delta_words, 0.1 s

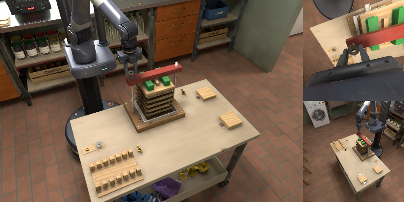R -96 699 926, 0 100 1, 91 0 42, 35. Base. Camera 1055, 1 70 71, 100 -1 0

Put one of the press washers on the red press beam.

R down 2 near 1 tipaway 0 close 35 B500500500
